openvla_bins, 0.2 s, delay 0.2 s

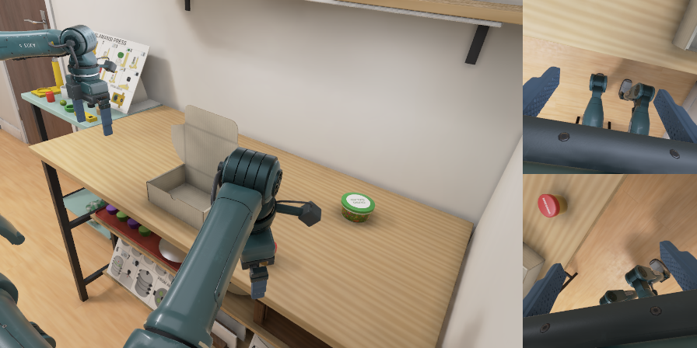R -19 142 591, -3 67 74, 21 73 -65, 110. L -438 -132 924, -7 86 51, 81 35 -47, 110. Base. Camera 597, 8 -86 -51

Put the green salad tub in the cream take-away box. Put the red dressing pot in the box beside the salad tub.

118 118 144 128 118 123 255 128 128 128 128 128 128 255 128 128 128
